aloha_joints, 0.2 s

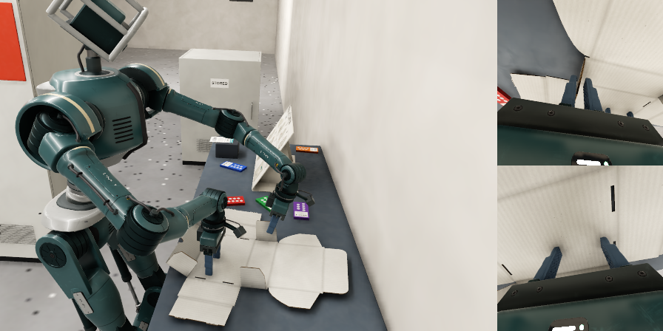R joints 61 24 -95 99 -119 79 -101, 375 -57 17, -1 -1 -100, -1 -100 1, 72. L joints 71 12 -91 49 -92 87 -144, 524 109 57, -26 0 -96, -2 -100 0, 14. Torso joints 445. Base. Camera 627 -982 753, -15 90 -40, 98 18 4
[1.244, 0.208, -1.585, 0.855, -1.600, 1.512, -2.509, 0.13, 1.059, 0.424, -1.658, 1.725, -2.082, 1.374, -1.757, 0.65, 0.445, 0.000, 0.000, 0.000]

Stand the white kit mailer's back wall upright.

[1.239, 0.224, -1.588, 0.890, -1.602, 1.509, -2.495, 0.13, 1.043, 0.417, -1.670, 1.699, -2.100, 1.352, -1.764, 0.65, 0.445, 0.000, 0.000, 0.000]
